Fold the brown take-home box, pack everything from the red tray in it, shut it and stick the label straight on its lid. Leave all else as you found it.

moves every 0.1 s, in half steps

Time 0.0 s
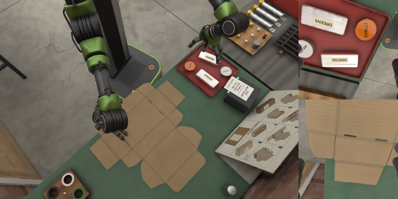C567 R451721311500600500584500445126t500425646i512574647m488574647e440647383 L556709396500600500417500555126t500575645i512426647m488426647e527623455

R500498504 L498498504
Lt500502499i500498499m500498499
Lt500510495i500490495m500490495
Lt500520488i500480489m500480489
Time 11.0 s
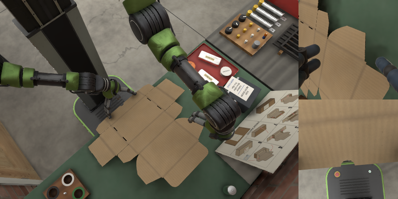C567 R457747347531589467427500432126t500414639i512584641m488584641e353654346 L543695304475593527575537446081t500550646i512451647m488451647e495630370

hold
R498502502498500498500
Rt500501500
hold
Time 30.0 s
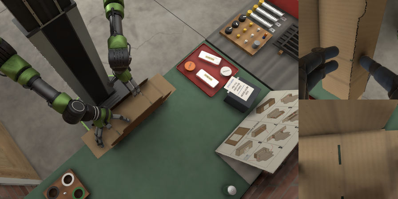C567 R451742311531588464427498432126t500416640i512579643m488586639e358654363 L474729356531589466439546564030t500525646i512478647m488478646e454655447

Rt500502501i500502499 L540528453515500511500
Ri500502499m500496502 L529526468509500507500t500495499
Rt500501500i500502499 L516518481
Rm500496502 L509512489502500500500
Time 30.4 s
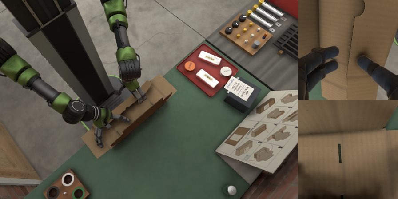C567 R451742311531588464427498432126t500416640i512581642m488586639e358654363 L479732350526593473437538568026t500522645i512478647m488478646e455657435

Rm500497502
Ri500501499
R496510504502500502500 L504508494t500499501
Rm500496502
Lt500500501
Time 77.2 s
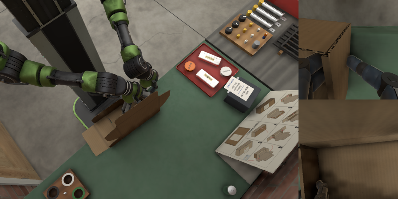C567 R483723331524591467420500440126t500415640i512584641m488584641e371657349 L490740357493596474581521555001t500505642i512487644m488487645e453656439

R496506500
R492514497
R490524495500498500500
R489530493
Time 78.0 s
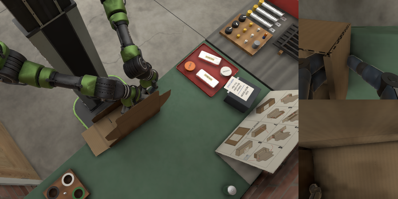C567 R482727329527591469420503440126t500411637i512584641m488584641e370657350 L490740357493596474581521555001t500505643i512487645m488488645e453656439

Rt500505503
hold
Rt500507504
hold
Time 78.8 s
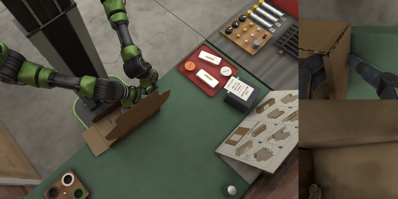C567 R482728329528591469420505440126t500411637i512584641m488584641e369657350 L490740357493596474581521555001t500505643i512487645m488488645e453656439

R486532495t500511506
Rt500513507
Rt500515508
Rt500516509
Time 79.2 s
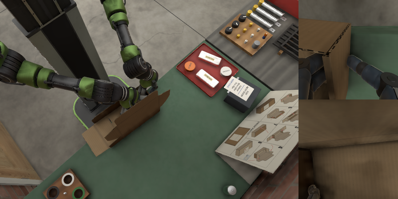C567 R481729329530591470420507440126t500409636i512584641m488584641e369657350 L490740357493596474581521555001t500505643i512487645m488488645e453656439

Rt500518509
Rt500519510
Rt500520510
Rt500520510
Rt500521510
Rt500522510
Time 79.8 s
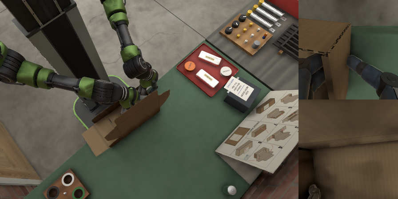C567 R481729329531591471420507440126t500411637i512584641m488584641e369657350 L490740357493596474581521555001t500505643i512487645m488488645e453656439

Rt500523510
Rt500523510
Rt500523510
L500498500502498500500
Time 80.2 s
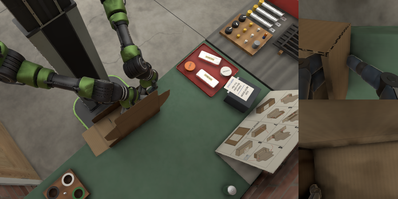C567 R481729329531590471421508440126t500413638i512584641m488584641e369657350 L490740357493596474581521555000t500505643i512487645m488487645e453656439

Rt500523510
L498500500502498498500t500483491m500518491
L498500500502500496500
Rt500524511 L498502500504500494500
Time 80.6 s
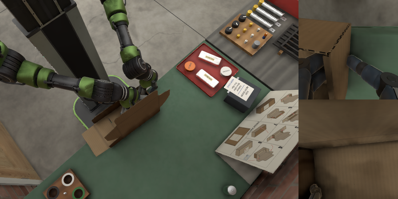C567 R481728329531590471421507440126t500414638i512584641m488584641e369657350 L490740357495597475581519556000t500505643i512487645m488487645e453657439

L498502500504498494500
L498504500
Rt500524510 L498504500502500498500
hold
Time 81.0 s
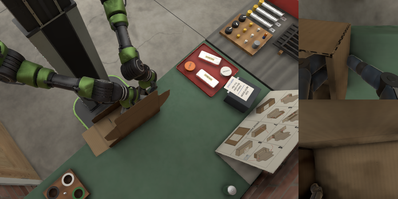C567 R481728329531590471421508440126t500415640i512584641m488584641e368657350 L490740357497597476581516556000t500505643i512487645m488488645e454657438

Rt500523509
hold
Rt500521508
hold
Rt500520508
R492524495t500519507 Lt500491496i500508497m500509496
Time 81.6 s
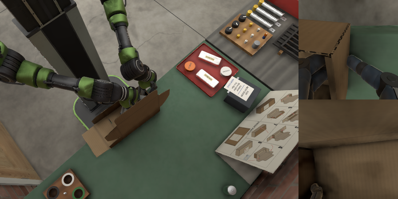C567 R481728329531590471421508440126t500417641i512584641m488584641e368657350 L490740356497597477581516556000t500505643i512487645m488488645e454657438

R492516497 L500502500t500499500i500501500m500501500
R494500498t500518507 L500500500498500504500t500502500i500499500m500499500
R498476500 L500498500496500506500t500503500i500498500m500498500
R498460500 L500498500495502508500t500504500i500497500m500497500
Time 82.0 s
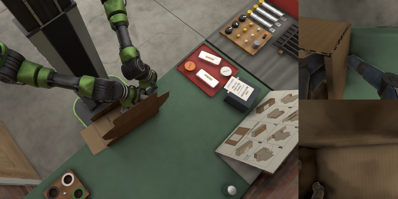C567 R481726329528591470420504440126t500425644i512584641m488584641e369657350 L490740356495597475581518556006t500507643i512484645m488483646e454657438

R500452500t500512505 L500496502496502506500t500513501i500492500m500493500
R500456500t500504501 L500496502496502506500t500514502i500490501m500491500
Rt500488495 L498496502t500512502i500493501m500493501
Rt500483493 Lt500507501i500498501m500499501
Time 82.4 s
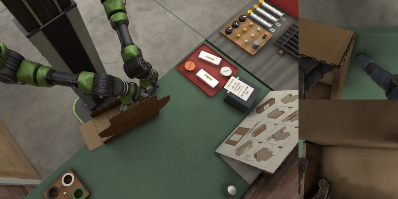C567 R481720329525591468420500440126t500427645i512584641m488584641e369657350 L490739356492596473581522555029t500521645i512475646m488475646e453657439

R500496502 Li500502500
Rt500492496 Lt500502500i500502500m500502500
hold
Lt500501500
hold
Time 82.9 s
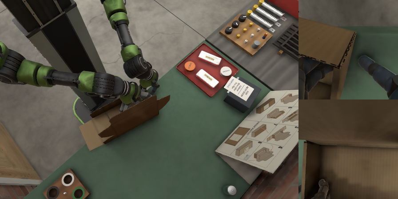C567 R481720329525591468420500440126t500415640i512584641m488584641e369657350 L490739356492596473581522555030t500524645i512477646m488477647e453656439

hold
R482498501498504500500 L500484502500506498500t500509500i500492500m500491500
R462500497496510500500 L500466502500512494500t500517500i500483500m500483500
R433506490492518499500 L500436504501516490500t500524500i500476500m500476500
R411516485488524497500 L499414508503512486500t500526500i500473500m500473500
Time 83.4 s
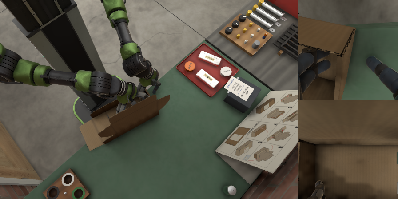C567 R477720328523591465418499443126t500415640i512584641m488584641e364657350 L490735356493596474584520550059t500539646i512463647m488463647e452656441

R406540476488522497500 L501406518501490488500t500526500i500472500m500473500
R416564471492516497500 L500412526499462492500t500526500i500472500m500472500
R438586473 L499432540492430499500t500525496i500472495m500472495
R461594481498504500500 L500450550488408505500t500522493i500479493m500479493
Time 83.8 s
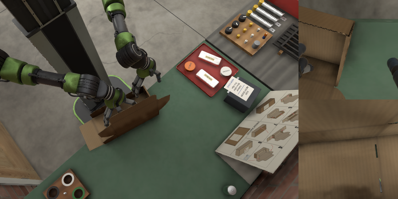C567 R462729324520589458412498452126t500415640i512584641m488584641e354655352 L490720360502596473576516563126t500571646i512428646m488428647e451655446

R481586488 L499464558481392508500i500488494
R493572493 L499470560477386512500
R496550498 L497472560473384516500
R498532500500496500500 L499472556470386518500
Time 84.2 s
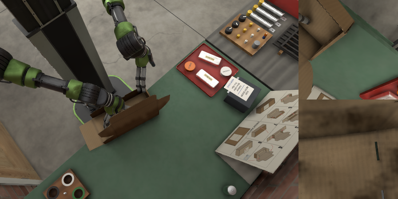C567 R460742322520588458412497453126t500415640i512584641m488584641e357655353 L491714369516593466523530593126t500585640i512416641m488416641e448653453

R500516500500490500500 L500476544470388522500
R498512500500486502500 L504482530468388525500
R498510498500480502500m500497502 L509490515467390531500
R500510498500476502500m500496502 L512494505467390535500
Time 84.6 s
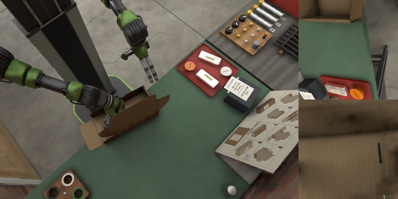C567 R461743322522588458415497448126t500414639i512584641m488587639e358655353 L491711376527589463459545579126t500585639i512416641m488416641e440651456

R500510498500474502500m500495503 L514496497465390537500
R502508500500474502500m500494504 L512496497465392537500
R500508500500474504500t500501501m500492504 L512496497463396535500
R500508502500474504500 L510496499465404531500
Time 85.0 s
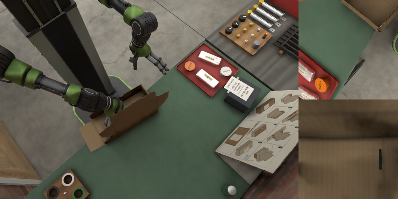C567 R461743321527588462422497438126t500414639i512584641m488588639e358655355 L493710375532588464414543529126t500585639i512416641m488416641e432650452

R500508500498480502500t500502501m500491504 L510496499470422526500
R500508502498484502500m500491504 L506498498478444518500
Rt500503502 L504498498487470511500
Rm500491504 L502500498
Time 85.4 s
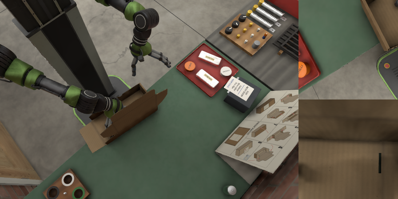C567 R462743321530588463427497432126t500413639i512584641m488586639e359655355 L495710375535587464406533489126t500585639i512416641m488416641e426648451

L502500500498496502500
Rt500504502m500491505
Rm500490505 L500500500
hold
R496506504500500502500t500511507i500490506m500490506
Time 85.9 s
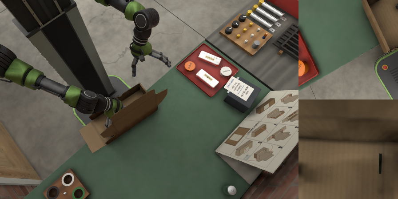C567 R462743321531588463427497431126t500414639i512584641m488586640e359655355 L495710375534587464406532487126t500585639i512416641m488416641e425648451

R493496507500504502500t500513506i500486505m500487507
R487478513502512502500t500514506i500486505
R480454518502522500500t500516504i500488501m500486505 L500500498
R474422518500524500500t500509502i500487500m500488502 L501506486498492504500
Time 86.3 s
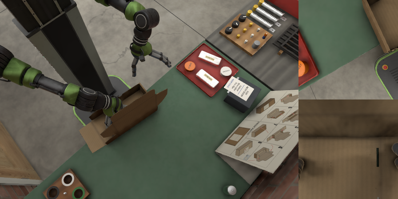C567 R460740323528589463423497436126t500427645i512569647m488574646e356655355 L495710375534587464406532487126t500585639i512416641m488416641e425648451

R467394515498518500500t500512501i500488500m500489501 L501514464493482509500
R451382508498502504500t500513500i500488500m500487500 L503526434487466517500
R434386501495482510500t500512500i500488500m500488500 L506538404480452526500
R414404495491460517500t500511500i500495500m500488500 L507552390477444530500
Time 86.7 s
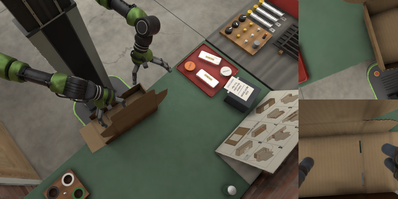C567 R453722324525588460421495439097t500442646i512553647m488559647e344651358 L496714366533587464407523470126t500585639i512416641m488416641e432651450

R398426492486438525500t500505500i500495500m500489500 L505564390477444530500
R396450493479418532500t500505500i500497500m500495500 L503580410482454525500
R402470498475406536500t500501500i500499500m500499500 L501596442487468517500
R409486503469398540500t500511500i500491500m500492500 L500602470
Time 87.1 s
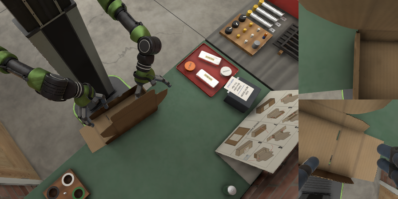C567 R436712323527588461453476415085t500448646i512549646m488550646e338646370 L497726350530588464417505444126t500585639i512416641m488416641e442654445

R415496503466396543500t500503500i500499500m500498500 L501600488
R421502504466394547500t500508500i500494500m500493500 L500584496498498502500
R429508506466394549500t500497500i500503500m500502500 L500564502
R437512509470394552500 L500542502
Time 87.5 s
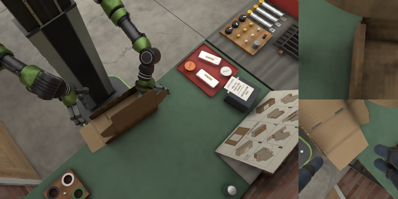C567 R423711323529587460516454413073t500455646i512545647m488545647e336644373 L497741348530588463419503441126t500585639i512416641m488416641e446656440

R447518514474392552500 L500524502
R453522516475392554500
R456524516477392554500 L498510502
R460526517482392551500 Lt500499501
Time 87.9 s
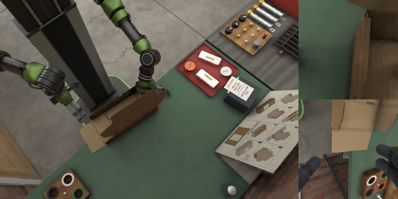C567 R414714325527589463575457450080t500451646i512548647m488548647e332644364 L497743348530588463419502441126t500586639i512416641m488415640e446656439

R464528517486390549500 Lt500498501
R466530521492390544500 Lm500502501
R468534523499388540500
R470534524503392534500 Lm500503501
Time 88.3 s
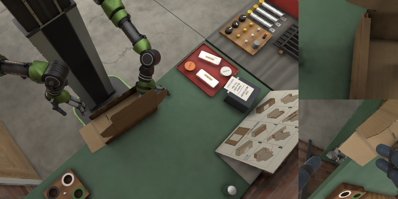C567 R408719329524594474597478509080t500451646i512548647m488548647e329644353 L497743348530588463419502441126t500586639i512416641m488414640e446656439

R474532522504400526500 Lt500497502m500503502
R478526518504420520500 Lm500504502
R487516513503446512500 Li500502501m500503502
R493508507502472506500 Lt500494503i500505502m500506503
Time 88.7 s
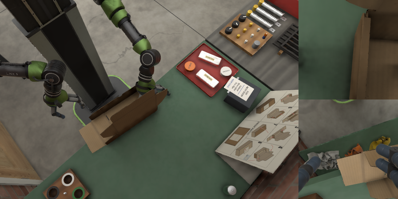C567 R404724332521597488583489555080t500451646i512548647m488548647e326642348 L497743348529588463419502441126t500586639i512416641m488414640e446656439

R498504504502488502500
Lt500495502i500502501m500505502
Lt500496502
Lt500495503m500505503
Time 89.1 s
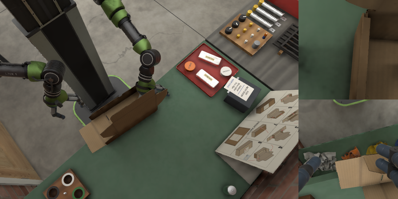C567 R404725333520597489580490559080t500451646i512548647m488548647e325641347 L497743348529588463419502441126t500586639i512419642m488414639e446656439

Lt500492504i500503501m500507504
Lt500489505i500505502m500509505
Lt500491505i500503502
Lt500493504i500501501m500508504
R504500498 Lt500501500i500493497m500502501
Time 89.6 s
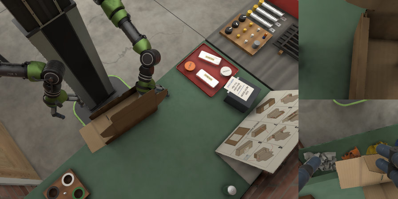C567 R404725333520597489580490559080t500451646i512548647m488548647e325641347 L497743348529588462419502441126t500585640i512423644m488414640e446656439

hold
Lm500502501
Lm500503501
hold
Lm500503502
R502502500 Lt500498501
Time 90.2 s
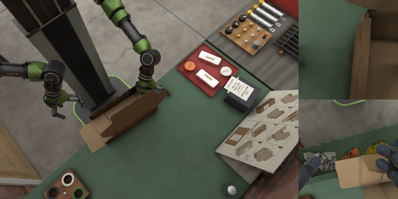C567 R404725332520597489580490559080t500451646i512548647m488548647e325642348 L497743348529588463419502441126t500586639i512416641m488415640e446656439

R506514497500500502500
R513528491500500504500 Lm500504502
R524550480502500506500
R537564467501502510500 Lt500498501
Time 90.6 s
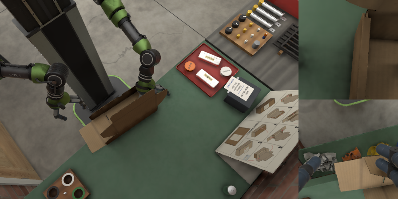C567 R406729331519598490580491559080t500451646i512548647m488548647e329644350 L497743348530588463419502441126t500586639i512416641m488415640e446656439

R552562452503502512500 Lm500505503
R563548441501502512500
R575528442501500508500 Lt500497501
R584512451 Lm500506503
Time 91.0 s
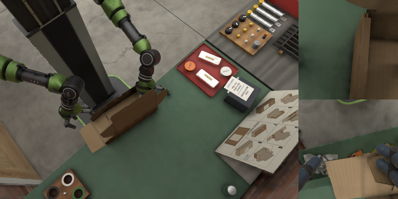C567 R415738323513599491581495558080t500451646i512548647m488548647e344651356 L497743348530588463419502441126t500586639i512416641m488415640e446656440

R594502476502500502500
R598498500502500500500 Lt500497502
R592498528 Lt500496502
R583500543504500500500 Lt500496503m500507503
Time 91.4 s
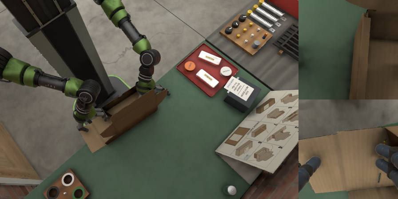C567 R431738321512599492581495558080t500451646i512547647m488548647e358655352 L497743348530588463419503441126t500586639i512416641m488415640e446656440

R569502540
R552502524502500500500
R536498483496500498500
R517494441493500493500i500501500 Lt500495503m500507504
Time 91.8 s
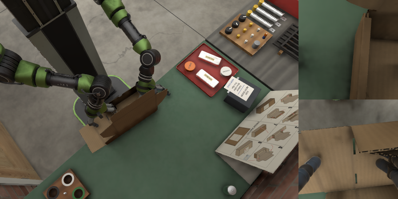C567 R440738326512599492581495558080t500451646i512548647m488548647e366657350 L497743348530588463419502441126t500586639i512416641m488415640e446656440

R488488407491500489500
R453484392493500489500 Lm500508504
R423476389495500492500 Lt500494503
R409470390497500494500
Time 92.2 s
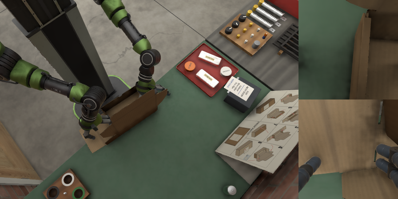C567 R436736309517598489581492559080t500451646i512548647m488548647e363656354 L497743348530588463419502441126t500586639i512416641m488415640e446656440

R419470387498498496500
R442474381498498496500 Lm500509504
R484482378500498496500
R517492385
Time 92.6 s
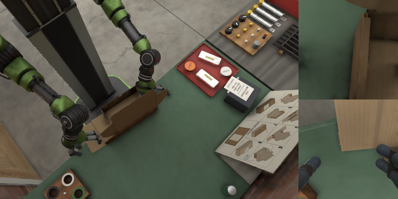C567 R426732290521597490580489559080t500451646i512548647m488548647e365656360 L497743348530588463419502441126t500585639i512416641m488415640e446656439

R538500407500500498500 Lm500509504
R540504433 Lt500494503
R527502462 Lm500510505
hold
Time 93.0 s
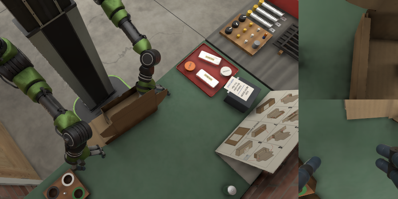C567 R432732277522597491580488559080t500451646i512548647m488548647e374658352 L497743348529588463419502441126t500586639i512416641m488415640e446656440

hold
hold
R511508509
R523516518498500498500 Lm500511505
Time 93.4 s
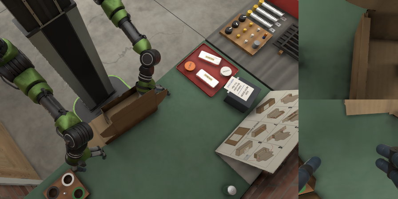C567 R433732277522597490580488559080t500451646i512548647m488548647e375658352 L497743348530588463419502441126t500585639i512416641m488415640e446656440

R533526535
R536530551496502500500 Lt500493503
R522530572494502502500
R505522585492502503500 Lm500512505
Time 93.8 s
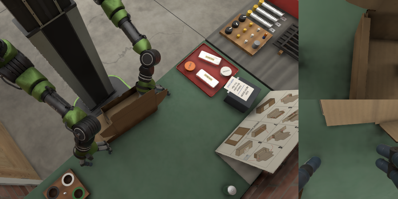C567 R438737284522597488580490559080t500451646i512548647m488548647e374658351 L497743348530588463419502441126t500585639i512416641m488415640e446656440

R494512596492502505500
R498504598494502505500
R514498597494502503500 Lt500493504
R531496591496500500500
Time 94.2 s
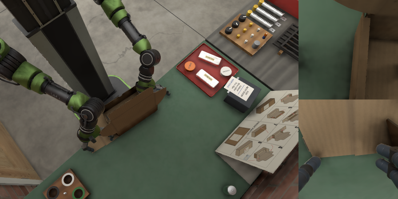C567 R438738300519597483581495558080t500451646i512548647m488548647e367657353 L497743348530588463419503441126t500585639i512416641m488416640e446656440

R550498578494500498500
R561502563496500496500
R562504545 Lt500493504
R549502536 Lm500512506
